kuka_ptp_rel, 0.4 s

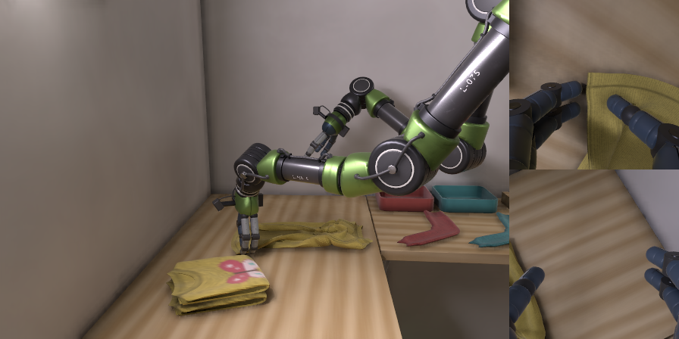R joints 34 6 115 50 -100 75, 546 -397 187, 56 -12 -82, -22 -98 0, 99, tips 0 -59 146, 12 58 147, -12 58 147. L joints -20 28 62 24 -57 135, 650 -21 22, 4 3 -100, 56 -83 0, 24, tips 0 21 145, 12 -20 146, -12 -20 146. Torso joints 636. Base. Camera 283 991 467, 31 -92 -23, -95 -31 -3

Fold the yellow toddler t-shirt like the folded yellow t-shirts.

R: PTP_REL {A1 -0.05, A2 0.06, A3 -0.09, A4 -0.04, A5 0.03, A6 0.01}
R: GRIP(99.7)
L: PTP_REL {A1 -0.08, A2 0.26, A3 -0.73, A4 -0.35, A5 0.37, A6 0.39}
L: GRIP(24.7)
